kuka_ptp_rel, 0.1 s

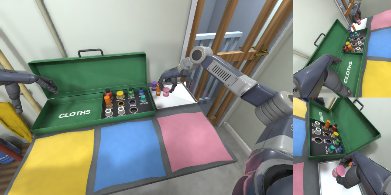R joints 50 87 -75 73 99 -70 -27, 590 -228 97, 0 0 -100, 67 74 0, 28, tips 14 25 124, 24 69 126, 6 68 125, -10 41 57, -22 41 51. L joints 55 82 -42 83 88 -102 -21, 502 296 203, -1 0 -100, -71 71 0, 96, tips 15 12 123, 21 -106 124, 4 -106 125, -13 -107 122, -28 -104 102. Torso joints 512. Base. Head -12 42. Camera 116 -17 500, 72 -15 -67, -21 -98 0

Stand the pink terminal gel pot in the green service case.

R: PTP_REL {A1 -0.86, A2 0.83, A3 -0.37, A4 1.46, A5 -0.14, A6 0.58, A7 2.43}
R: GRIP(13.3)
L: PTP_REL {A1 -0.05, A2 0.13, A3 0.05, A4 -0.11, A5 0.05, A6 -0.05, A7 0.02}
SET_torso({t1 -0.9})
